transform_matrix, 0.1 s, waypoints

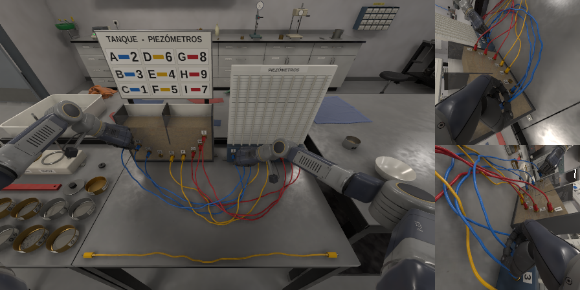R 629 -111 48, 45 2 -89, 8 100 6, 0, tips 19 38 106, 20 49 107, 7 45 63, -10 43 56, -22 42 51. L 630 380 158, 45 22 -87, -8 98 20, 0, tips 17 -38 107, 20 -53 108, 7 -43 69, -10 -41 62, -21 -39 56. Base. Head 0 41. Camera 119 1 622, 75 0 -66, 0 -100 0
right matrix: -0.890 0.076 0.450 0.629 0.096 0.995 0.023 -0.111 -0.446 0.063 -0.893 0.048; gripper: 0.000; thumb: 0.019 0.038 0.106; index: 0.020 0.049 0.107; middle: 0.007 0.045 0.063; ring: -0.010 0.043 0.056; little: -0.022 0.042 0.051
left matrix: -0.888 -0.075 0.453 0.630 0.027 0.976 0.215 0.380 -0.458 0.203 -0.865 0.158; gripper: 0.000; thumb: 0.017 -0.038 0.107; index: 0.020 -0.053 0.108; middle: 0.007 -0.043 0.069; ring: -0.010 -0.041 0.062; little: -0.021 -0.039 0.056
base: 0.000 0.000 0.000
head: 0.000 0.720

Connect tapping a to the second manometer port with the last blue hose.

right matrix: -0.890 0.075 0.450 0.631 0.096 0.995 0.022 -0.111 -0.446 0.063 -0.893 0.048; thumb: 0.021 0.062 0.089; index: 0.025 0.028 0.088; ring: -0.010 0.042 0.056; little: -0.021 0.041 0.052
left matrix: -0.889 -0.089 0.448 0.631 0.016 0.974 0.226 0.380 -0.457 0.208 -0.865 0.158; thumb: 0.018 -0.044 0.103; index: 0.020 -0.049 0.106; ring: -0.010 -0.041 0.061
base: 0.001 0.000 0.001
head: -0.003 0.719
